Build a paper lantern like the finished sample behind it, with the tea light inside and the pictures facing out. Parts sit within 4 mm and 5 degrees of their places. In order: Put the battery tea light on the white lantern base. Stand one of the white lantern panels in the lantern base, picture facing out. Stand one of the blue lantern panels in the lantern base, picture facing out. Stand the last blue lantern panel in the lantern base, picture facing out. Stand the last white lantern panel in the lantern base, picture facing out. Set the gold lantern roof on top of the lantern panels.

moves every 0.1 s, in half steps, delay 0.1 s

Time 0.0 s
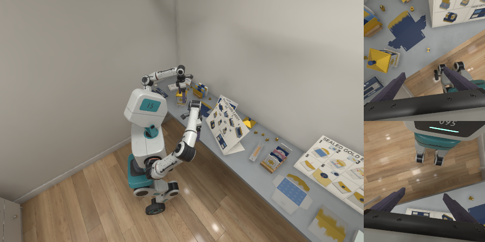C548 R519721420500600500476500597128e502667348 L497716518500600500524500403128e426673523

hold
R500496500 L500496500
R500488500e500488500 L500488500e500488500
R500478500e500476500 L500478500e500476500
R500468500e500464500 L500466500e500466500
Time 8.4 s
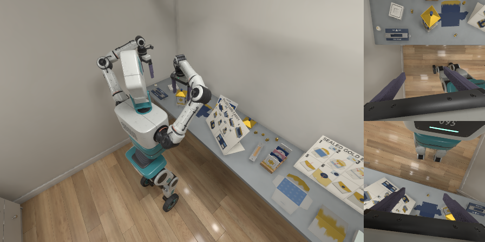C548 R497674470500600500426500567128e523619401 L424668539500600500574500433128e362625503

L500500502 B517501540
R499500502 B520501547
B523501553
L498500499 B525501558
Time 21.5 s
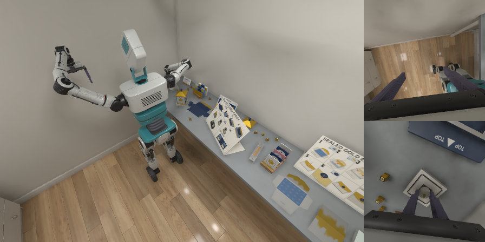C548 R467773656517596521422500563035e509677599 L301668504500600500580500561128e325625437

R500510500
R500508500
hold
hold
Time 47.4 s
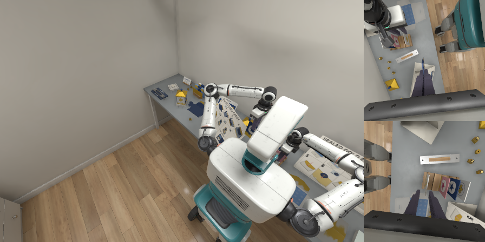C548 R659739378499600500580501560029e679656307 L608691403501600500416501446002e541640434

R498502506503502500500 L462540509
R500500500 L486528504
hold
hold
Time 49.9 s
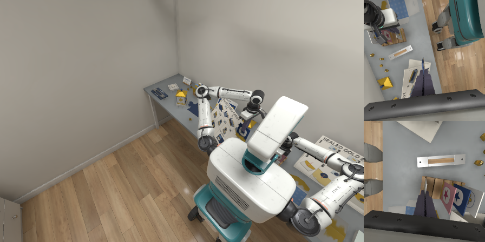C548 R657753381500600500580500560002e678663313 L598698406500600500416500446002e532645437

R508462491500524500500
R515464486500532500500
R517464483500536500500
R519464482500538500500
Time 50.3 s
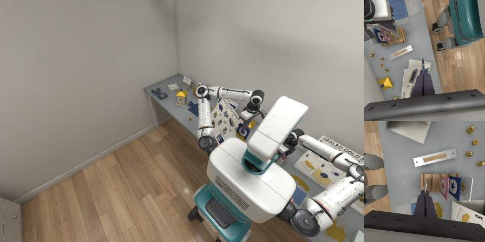C548 R660745379500600500590500543002e679658309 L598698406500600500416500446002e532645437

R520464480500538500500
R521464479499538501500
R521464479499536501500
R521466479499536499500
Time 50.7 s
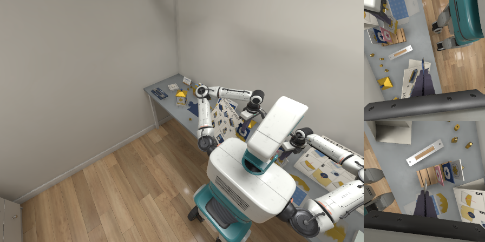C548 R664737374499600500599500516002e680653303 L598698406500600500416500446002e532645437

R520466478499538499500e497474476
R521466479500538500500e497474473
R521464479500536500500
R523466477500536500500
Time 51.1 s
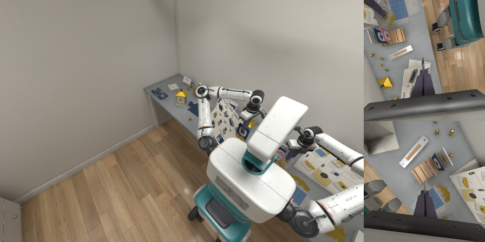C548 R669729370500600500599500487002e680648297 L598698406500600500416500446002e532646437

R521466479500538500500
R523466477500538500500
R523464477499536499500
R521464479499536501500
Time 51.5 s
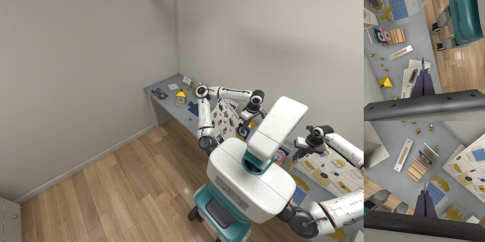C548 R674721365500600501592500460002e680645291 L598698406500600500416500446002e532645437

R521466479499538501500
R523466477500538500500
R523466477499536499500
R524466479499536499500
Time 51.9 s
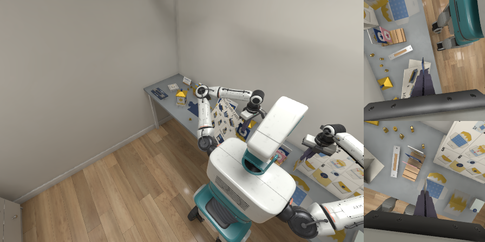C548 R679714360500600500577500436002e679641286 L598698406500600500416500446002e532645437

R521466479500538500500e490480478
R521464479500538500500
R523464477500536500500
R523466477499536499500
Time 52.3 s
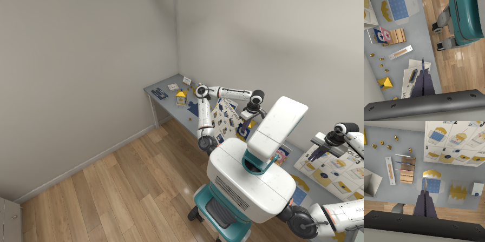C548 R683706355500600500555500417002e677638281 L598698406500600500416500446002e532645437

R523468477499538499500
R521466479500538500500
R521464479500536500500
R523464477500536500500
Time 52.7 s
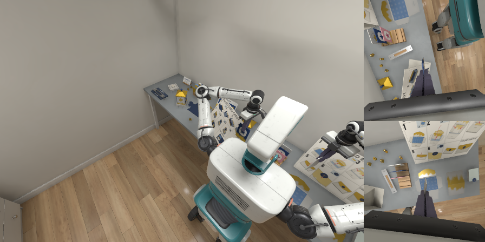C548 R688698351500600500530500405002e676635277 L598698406500600500416500446002e532645437

R523466477500538500500
R523466477500538500500
R521466479499536499500
R523466480499536499500e487484494
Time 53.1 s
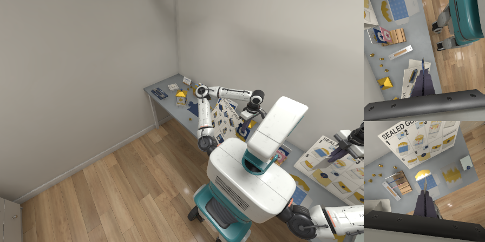C548 R693691346500600500502500400002e674633274 L598698406500600500416500446002e532645437

R523466477500536500500e487484494
R521464479500538500500
R523466477500538500500
R521468479500536500500
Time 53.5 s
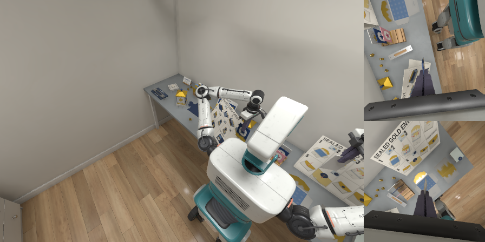C548 R698683341500600500473500404002e672630272 L598698406500600500416500446002e532646437

R520470480499534499500
R516474485499528499500
R511480488500520500500
R507490493500510500500
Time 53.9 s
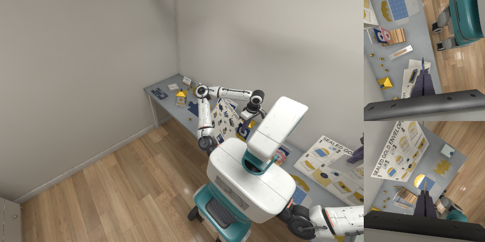C548 R702677337500600500452500412002e670628272 L598698406500600500416500446002e532645437

hold
hold
hold
B500500502
B500500506
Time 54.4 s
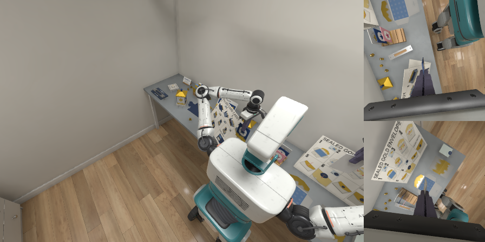C548 R703676337500600500450500414002e670628272 L598698406500600500416500446002e532645437

B500500513
B500500520
R500500503 B500500527
L499500501 B500500534
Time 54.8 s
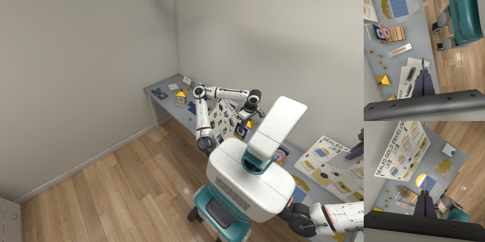C548 R701676343500600500454500411002e671628275 L594698407500600500418500442002e527645436

B500500541
B500500546
B500500552
R498500501 L499500498 B500500557
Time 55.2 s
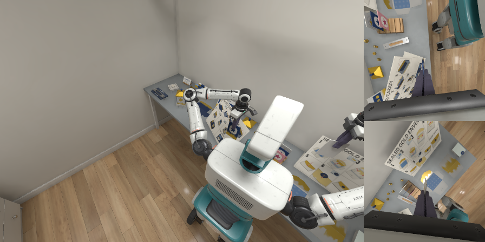C548 R697676361500600500466500406002e675628289 L581698411500600500426500432002e513646431

B500500562
L498500501 B500500567
B500500571
B500500574
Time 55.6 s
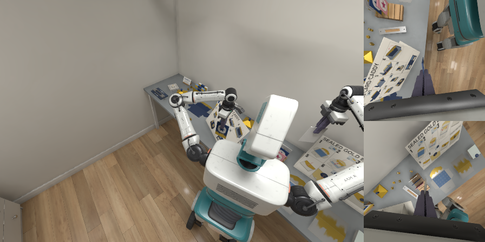C548 R685676386500600500484500401002e678628310 L562698412500600500441500419002e492646419

B500500577
B500500580
B500500582
B500500583
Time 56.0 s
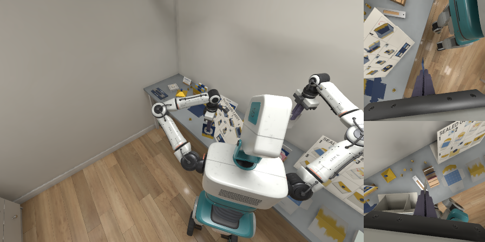C548 R664676413500600500508500400002e675628337 L539698409500600500462500408002e469646400

B500500584
B500500584
B500500583
B500500582
